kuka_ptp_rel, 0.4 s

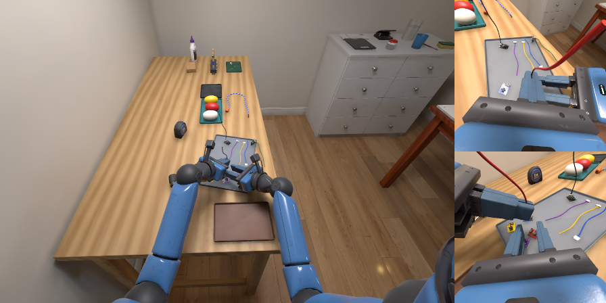R joints 6 6 98 51 -55 126, 635 -126 50, 74 57 -36, 62 -79 1, 28. L joints -24 21 90 21 -56 156, 651 -109 84, 61 -60 -52, -71 -71 -2, 1. Torso joints 580. Camera 109 -14 707, 69 -13 -72, -18 -98 0

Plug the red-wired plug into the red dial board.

R: PTP_REL {A1 4.18, A2 8.51, A3 -9.51, A4 7.35, A5 -16.85, A6 -12.60}
L: PTP_REL {A1 0.01, A2 -0.08, A3 0.17, A4 0.00, A5 -0.06, A6 0.02}
L: GRIP(0.4)
